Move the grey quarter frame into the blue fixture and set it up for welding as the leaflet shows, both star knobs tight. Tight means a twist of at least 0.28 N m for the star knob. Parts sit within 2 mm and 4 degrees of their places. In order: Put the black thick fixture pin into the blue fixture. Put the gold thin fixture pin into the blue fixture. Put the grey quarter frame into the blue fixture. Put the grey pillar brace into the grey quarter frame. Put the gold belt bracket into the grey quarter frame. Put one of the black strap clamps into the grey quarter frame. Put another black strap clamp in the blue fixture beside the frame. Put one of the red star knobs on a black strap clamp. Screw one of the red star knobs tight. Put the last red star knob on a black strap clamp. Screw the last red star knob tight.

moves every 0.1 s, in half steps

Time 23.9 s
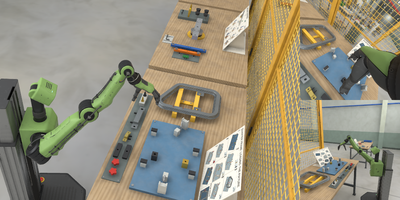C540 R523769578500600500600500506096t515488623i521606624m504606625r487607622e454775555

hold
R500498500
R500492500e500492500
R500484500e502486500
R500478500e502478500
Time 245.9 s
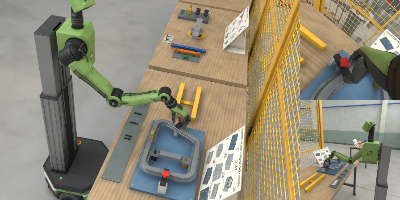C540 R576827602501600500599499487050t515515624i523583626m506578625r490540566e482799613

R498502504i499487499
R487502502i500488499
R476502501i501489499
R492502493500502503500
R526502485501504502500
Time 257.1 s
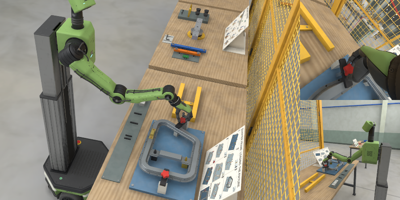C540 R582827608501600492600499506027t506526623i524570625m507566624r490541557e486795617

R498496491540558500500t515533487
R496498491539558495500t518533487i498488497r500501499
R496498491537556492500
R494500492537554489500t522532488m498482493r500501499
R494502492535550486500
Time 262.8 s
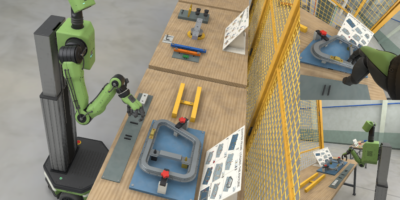C540 R512807586505600493585492448056t515511625i524582625m506583625r490540566e442817593

hold
hold
hold
hold
hold
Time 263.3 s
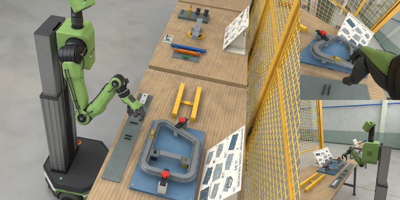C540 R512807586505600493585493448056t515511625i524582625m506583625r490540566e442817593

hold
hold
hold
hold
hold
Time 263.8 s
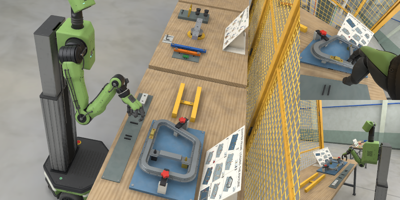C540 R512807586505600493585493448056t515511625i524582625m506583625r490540566e442817593

done
